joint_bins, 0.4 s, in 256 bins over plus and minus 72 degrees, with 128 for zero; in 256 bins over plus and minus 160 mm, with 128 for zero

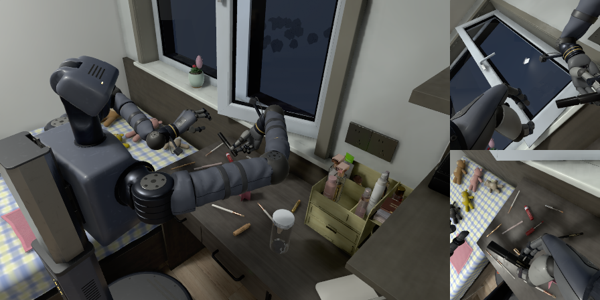R joints 88 32 -88 66 122 -85 39, 546 -96 188, -77 42 -49, 62 29 -73, 12, tips 15 32 124, 24 58 125, 6 59 125, -10 43 56, -22 42 51. L joints 88 35 -109 131 -25 -89 96, 541 48 259, 89 -9 -46, -43 21 -88, 33, tips 14 -23 124, 24 -71 125, 6 -71 125, -10 -40 66, -21 -40 59. Torso joints 605. Base. Camera -239 -703 880, 63 52 -57, 64 -77 0

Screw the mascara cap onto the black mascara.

131 147 124 175 104 170 163 0 128 128 128 128 128 128 128 128 128 128 128 128 128 128 128 135 135 157 130 195 116 136 87 128 128 128 128 128 128 128 128 128 128 128 128 128 129 128 125 128 128 128
